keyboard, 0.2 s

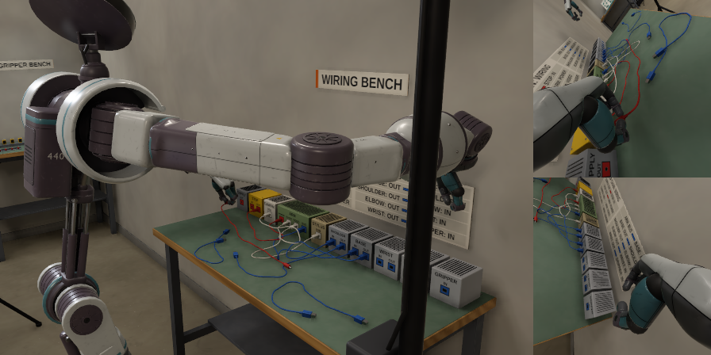R 488 435 1234, 20 98 -1, 4 0 100, 14, tips 24 34 133, 26 83 136, 9 55 93. L -170 665 1984, 23 96 17, -68 4 73, 0, tips 25 -44 133, 27 -71 135, 9 -56 79. Base. Camera 739, 0 27 96, 100 2 0

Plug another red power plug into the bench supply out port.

R> x1 L> d15 f2 w14 e2 thumb 0 -1 0
